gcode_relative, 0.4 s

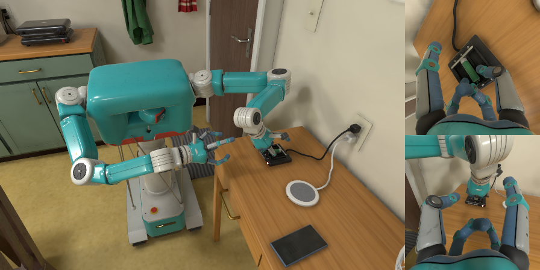R 435 242 111, -15 99 -7, 78 8 -62, 64, tips 0 -38 124, 72 0 123, 0 39 124, 17 0 79. L 431 442 36, -3 57 -82, 100 1 -3, 24, tips 0 19 124, 73 0 123, 0 -18 123, 17 0 79. Camera 1016 16 644, -76 20 -62, 26 96 -1

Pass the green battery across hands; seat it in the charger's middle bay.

T1 G91 G1 X0.0 Y0.0 Z0.0 A0.0 B0.0 C0.0 S63.3
T2 G91 G1 X1.3 Y2.2 Z10.9 A0.0 B0.0 C0.0 S23.5
